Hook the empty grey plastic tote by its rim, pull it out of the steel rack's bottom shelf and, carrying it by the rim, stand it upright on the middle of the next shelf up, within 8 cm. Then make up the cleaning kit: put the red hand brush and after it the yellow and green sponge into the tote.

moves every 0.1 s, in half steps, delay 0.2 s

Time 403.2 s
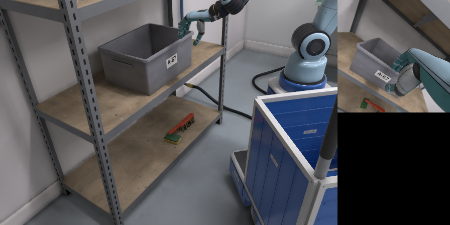C534 R513625580471594518420466549056t518519648i525593649m505593649r485593644l467596630e640512555

R536628508496504496500l500502500
R536630508496502496500
R536630508496502496500
R535630510498504496500
R535630512498504496500e449570507
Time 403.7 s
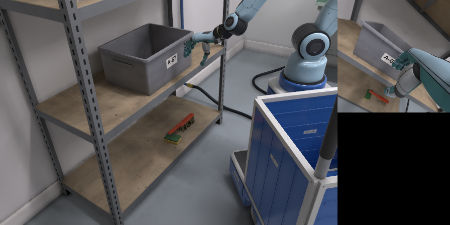C534 R520651582475595516420470552071t518511648i525600649m505600649r485600644l467603630e632523555

R533632516498504496500
R529630520496502496500
R524632526496504496500e427576519
R520630529e414576524
R516630537498502498500e412584530
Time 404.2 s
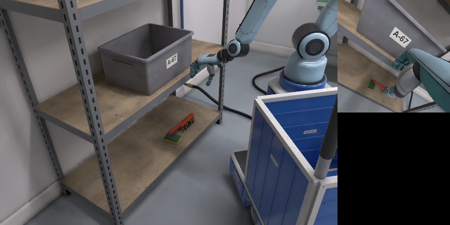C534 R528681585479597515420474555071t518511648i525600649m505600649r485600644l467603630e619539557

R511628543498502498500e421590537
R505622548498502498500
R498618554498502498500e429594549
R492614562498502498500e422592559
R485614571498502498500e421594567
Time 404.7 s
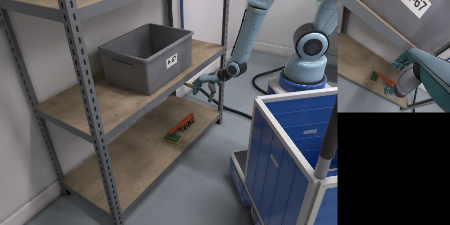C534 R531707592482597513421477556071t518511648i525600649m505600649r485600644l467603630e601558564

R479610575e429598571
R475608578500502500500e439602570
R469606580500502500500
R464604582
R460602584
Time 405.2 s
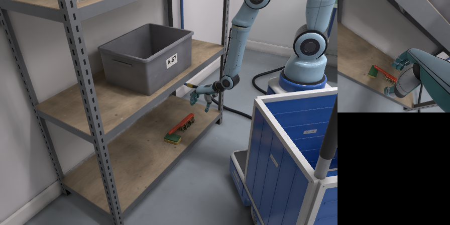C534 R528736608484598511421480558071t518511648i525600649m505600649r485600644l467603630e585579579

R458600585
R456598587502500500500
R456596587
R452594587500502500500
R452592585
